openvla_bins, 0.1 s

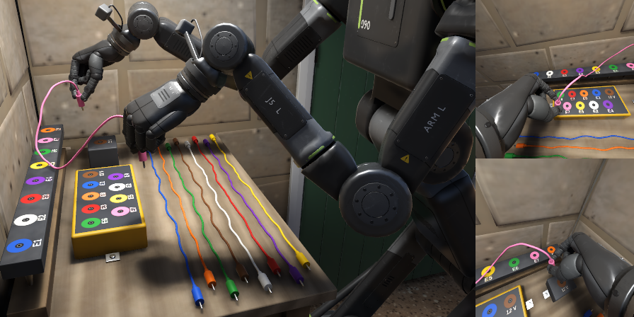R -360 -148 957, -27 96 2, -89 -26 38, 3, tips 15 34 124, 16 58 125, 6 44 64, -10 42 57, -21 41 52. L -163 -22 712, -30 67 68, 80 -21 56, 2, tips 15 -35 124, 16 -59 126, 7 -45 65, -10 -42 58, -21 -41 52. Base. Camera 460, 2 -91 -41

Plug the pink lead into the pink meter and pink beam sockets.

114 136 124 120 130 130 0 128 130 127 128 126 127 128 129 128 128 129 128 128 128 128 118 141 135 136 125 129 0 129 126 128 129 130 127 128 128 127 128 127 127 128 128 128 128 128 128
